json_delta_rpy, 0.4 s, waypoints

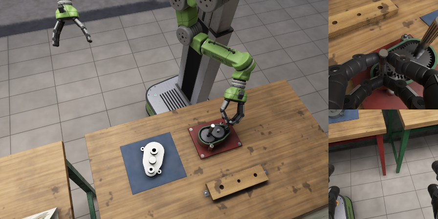R 608 -66 234, 21 71 -67, 95 -32 -4, 126, tips 18 -74 147, 18 74 147, -18 74 147, -18 -74 147. L 151 555 110, 51 57 -64, 76 -65 1, 6, tips 19 10 146, 18 -12 146, -18 -5 145, -18 6 145. Base. Camera 672 824 1019, -28 -43 -86, -87 48 5

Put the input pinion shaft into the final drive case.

{"right": {"position": {"x": 0.0, "y": -0.2, "z": 0.0}}, "left": {"position": {"x": -0.4, "y": -0.7, "z": -8.4}, "grip": 0.00, "thumb": {"thumb_x": -0.1, "thumb_y": -16.8, "thumb_z": -8.6}, "index": {"index_x": 0.0, "index_y": 24.7, "index_z": -12.5}, "middle": {"middle_x": 0.0, "middle_y": 20.9, "middle_z": -11.9}, "ring": {"ring_x": 0.0, "ring_y": -21.5, "ring_z": -12.2}}, "base": {"forward": 0.0, "left": 0.1, "turn_left": 0.0}}
